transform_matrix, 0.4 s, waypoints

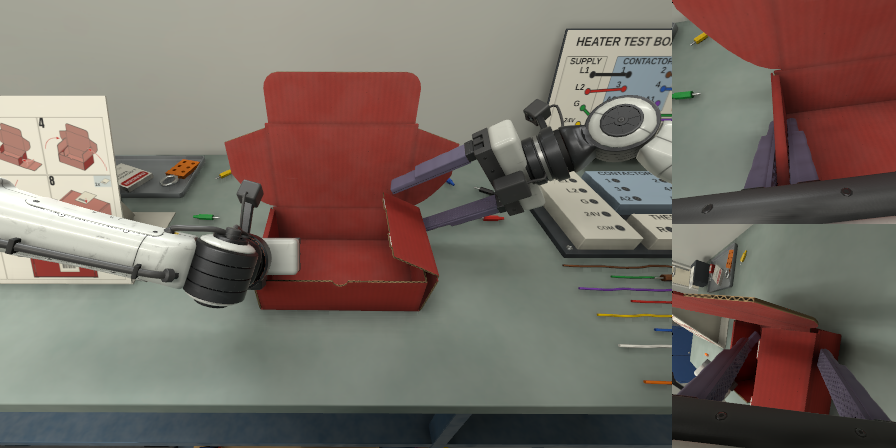R 550 -130 118, 24 75 -61, -1 -63 -78, 90. L 552 114 20, 76 -1 -65, 0 -100 1, 10. Base. Head 0 42. Camera 149 -1 435, 75 0 -67, 0 -100 0
right matrix: 0.971 -0.007 0.241 0.550 -0.192 -0.627 0.755 -0.130 0.145 -0.779 -0.610 0.118; gripper: 0.090
left matrix: 0.652 -0.004 0.758 0.552 0.002 -1.000 -0.007 0.114 0.758 0.007 -0.652 0.020; gripper: 0.010
base: 0.000 0.000 0.000
head: 0.001 0.734

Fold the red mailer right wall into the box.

right matrix: 0.972 -0.015 0.234 0.553 -0.180 -0.686 0.705 -0.123 0.150 -0.727 -0.670 0.102; gripper: 0.062
left matrix: 0.618 0.012 0.786 0.557 0.003 -1.000 0.012 0.120 0.786 -0.005 -0.618 -0.002; gripper: 0.009
